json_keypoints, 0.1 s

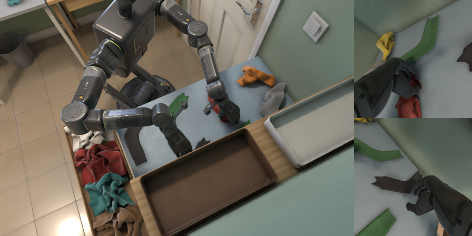R 543 -389 107, 0 0 -100, 94 -35 0, 30, tips 15 24 124, 21 70 125, 4 69 125, -12 70 122, -27 72 109. L 658 -143 19, -5 1 -100, -99 10 5, 34, tips 15 -22 125, 21 -71 126, 4 -71 125, -13 -72 122, -27 -74 109. Base. Camera 668 -619 1043, -21 34 -92, 88 47 -3
{"right": {"points": [543.0, -388.3, 227.3, 519.4, -380.0, 107.3, 566.2, -397.4, 107.2], "thumb": [14.5, 24.5, 124.5], "index": [21.2, 69.6, 125.1], "middle": [3.9, 69.1, 125.1], "ring": [-12.2, 69.6, 121.9], "little": [-27.1, 71.7, 109.3]}, "left": {"points": [663.6, -144.3, 139.4, 631.1, -140.5, 20.8, 684.6, -145.8, 18.2], "thumb": [15.0, -22.4, 124.5], "index": [21.2, -71.2, 125.6], "middle": [4.2, -71.2, 125.2], "ring": [-12.9, -71.8, 121.8], "little": [-27.5, -73.6, 109.3]}, "base": [0.0, 0.0, 0.000]}

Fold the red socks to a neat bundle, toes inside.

{"right": {"points": [542.9, -388.2, 227.3, 519.3, -379.9, 107.3, 566.2, -397.4, 107.3], "thumb": [14.6, 24.1, 124.5], "index": [21.1, 69.7, 125.1], "middle": [4.0, 69.2, 125.0], "ring": [-12.2, 69.7, 121.9], "little": [-27.1, 71.9, 109.3]}, "left": {"points": [663.1, -144.5, 135.9, 630.5, -140.7, 17.3, 684.3, -146.0, 14.8], "thumb": [15.2, -21.9, 124.5], "index": [21.1, -71.3, 125.6], "middle": [4.3, -71.3, 125.1], "ring": [-12.8, -71.9, 121.8], "little": [-27.4, -73.8, 109.3]}}
